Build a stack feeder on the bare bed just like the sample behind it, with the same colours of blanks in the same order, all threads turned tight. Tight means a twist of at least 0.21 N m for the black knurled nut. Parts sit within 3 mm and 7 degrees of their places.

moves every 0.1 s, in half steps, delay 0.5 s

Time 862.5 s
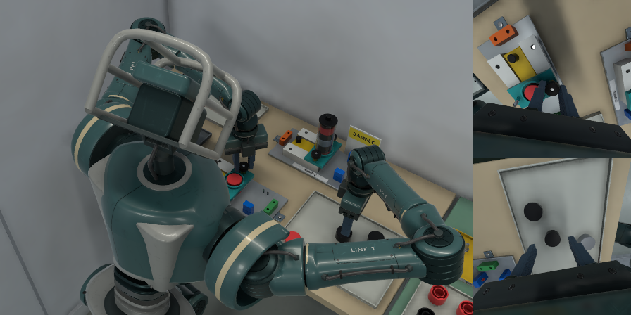C547 R574779465500600500450500413063e592707393 L510780511500600500599500515026e449707552

L499500498503622501500
L499500498504618503500
L499500498504604503500e506498499
L499500498503584501500
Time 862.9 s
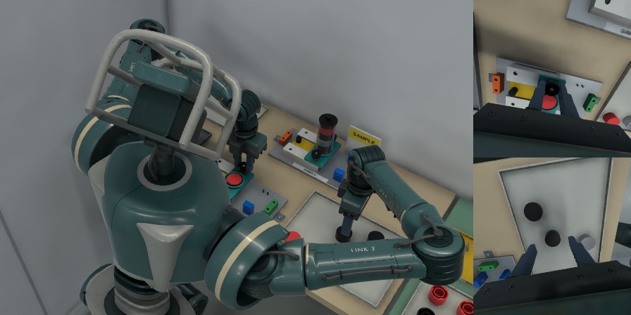C547 R574779465500600500450500413063e592707393 L510780511501600500576499435026e449708552

L499500498503550501500
hold
hold
L500500500500500500500
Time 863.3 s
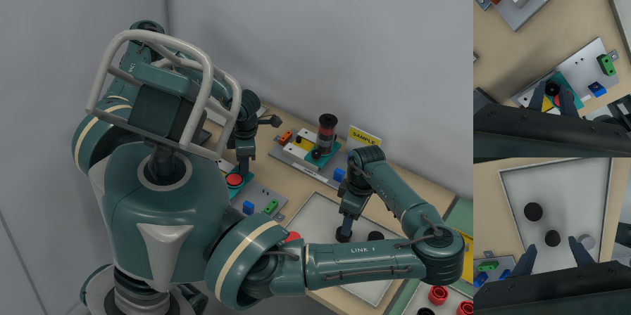C547 R574779465500600500450500413063e592707393 L510780511500600499490499400026e449710552

hold
hold
L499500498500468500510
L499500498500434500500
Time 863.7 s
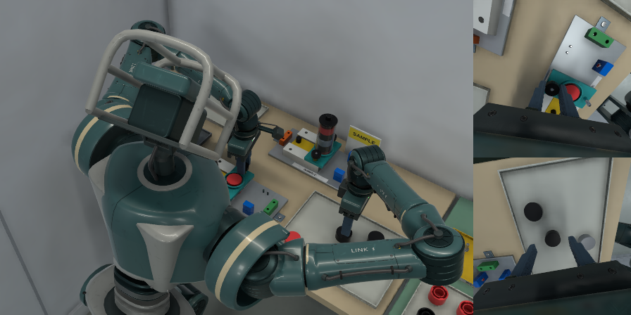C547 R574779465500600500450500413063e592707393 L510780511500600500461500408026e449710552

L500500500500406500500e502494499
L501500502499390498500
L500500500499382498500
L500500500499380498500e503492496
L500500500500378500500
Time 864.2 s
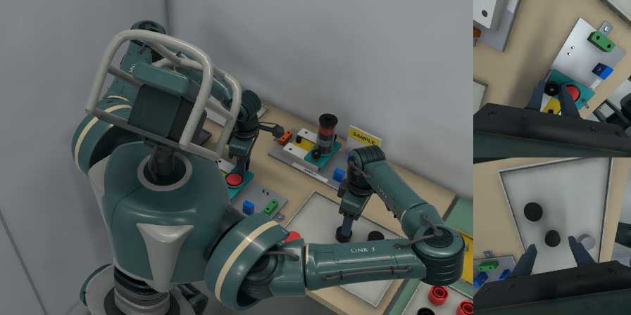C547 R574779465500600500450500413063e592707393 L510780511500600500474500403033e449710552

L500500500499378498500
L500500500499380498500
L500500500499380498500e500494500
L500500500500380500500
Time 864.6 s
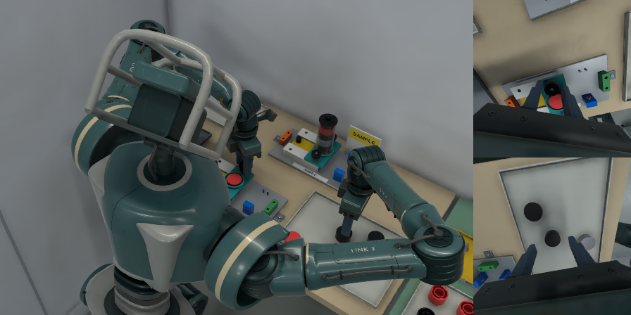C547 R574779465500600500450500413063e592707393 L510780511500600500559500419036e449709552

L500500500499378498500e501490497
L500500500499380498500
L500500500499380498500
L500500500499380498500e502494499
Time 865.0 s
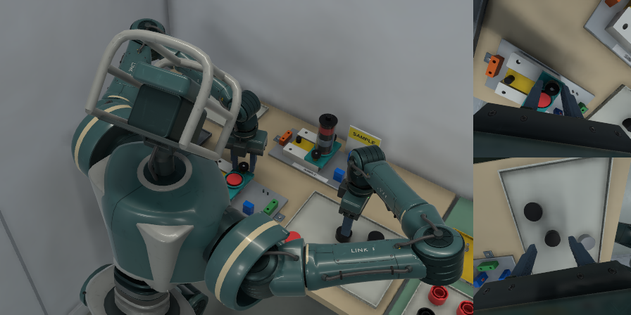C547 R574778465500600500450500413063e592707393 L510780511501600500600499493036e449708552

L500500500499378498500
L500500500499380498500
L500500500499378498500e505490496
L500500500499378498500
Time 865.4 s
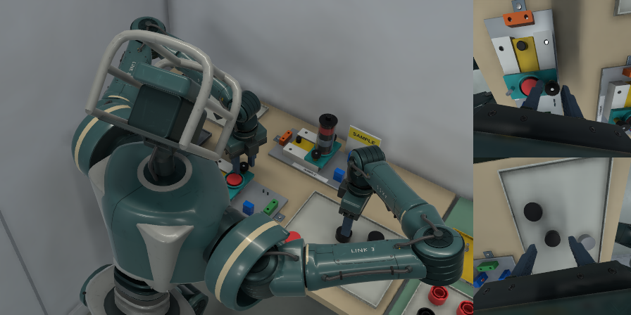C547 R574779465500600500450500413063e592707393 L510780511501600501577499563036e450707552

L500498500500380500500
L500500500497378499500
L500500500499380498500e503490496
L500500500499378498500
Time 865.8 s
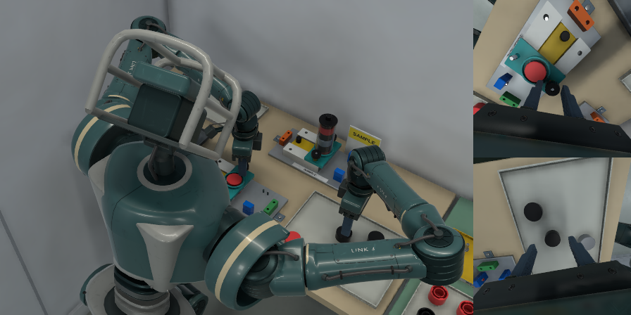C547 R574779465500600500450500413063e592707393 L510780511501600501501499600036e450706551

L500500500500378500500
L500500500499378498500e500494500
L500500500499382498500
L500500500499396498500e501490497
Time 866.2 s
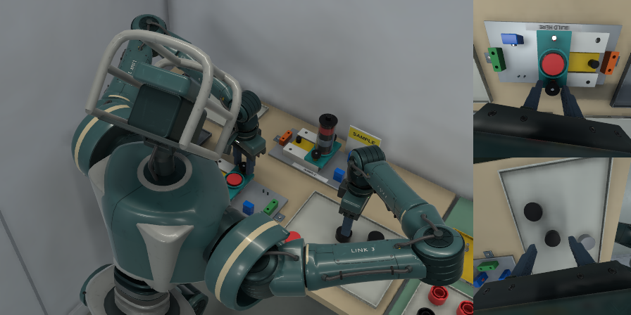C547 R574779465500600500450500413063e592707393 L510780511500600500425500566036e450705551

L500502500498422501481
L500500500500482500500
L500500500500544500500
L500500500501590502500
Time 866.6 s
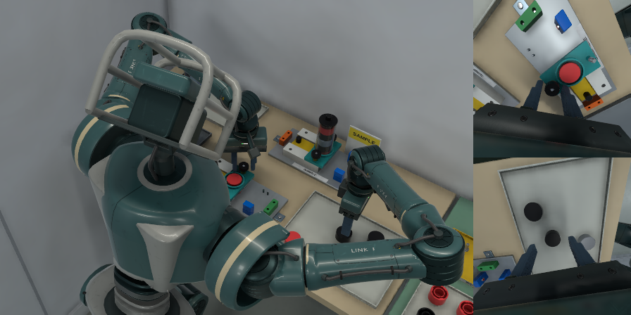C547 R574778465500600500450500413063e592707393 L510780511500600500401500485036e451703551

L500500500501610502500e501506502
L500500500501618502500
L500500500501622502500
L500500500501622502500e500504500
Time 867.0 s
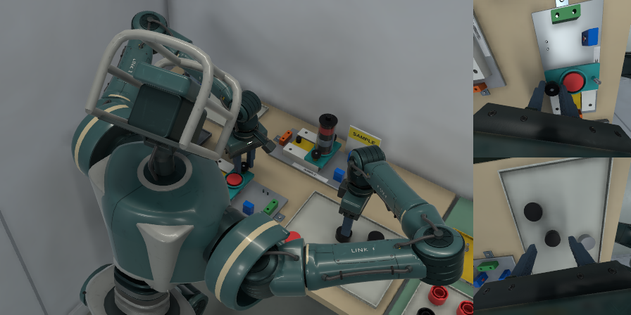C547 R574779465500600500450500413063e592707393 L510780511500600500412500452027e451702550

L500500500501622502500
L500500500501622502500
L500500500503622501500
L502500499503620501500e503502501
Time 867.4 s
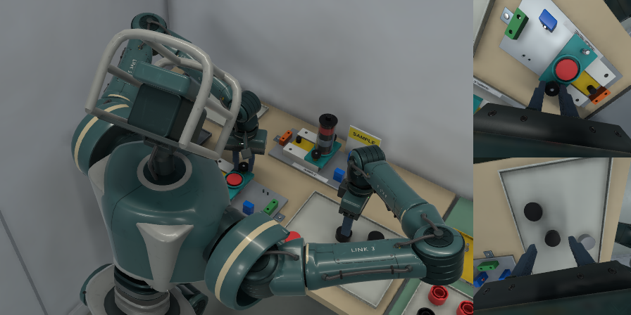C547 R574779465500600500450500413063e592707393 L510780511500600500404500528026e450703551

L502500499503620501500
L502500499503620501500
L502500499503620501500
L502500499503620501500e505498497
